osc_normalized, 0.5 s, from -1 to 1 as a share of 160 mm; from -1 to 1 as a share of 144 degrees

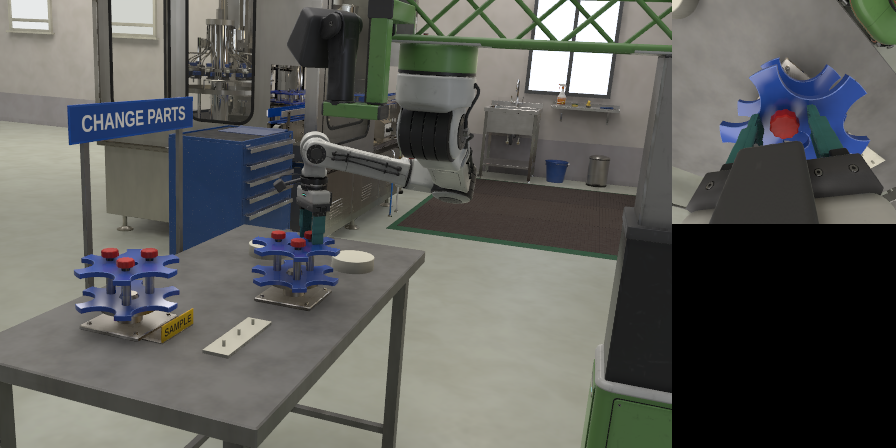R 681 -305 154, 0 0 -100, -75 67 -1, 60. Base. Camera 60 1253 604, 33 -91 -24, -94 -35 5

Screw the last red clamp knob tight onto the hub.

[-0.056, 0.048, 0.328, 0.000, 0.000, 0.000, -0.27, 0.000, 0.000, 0.000]
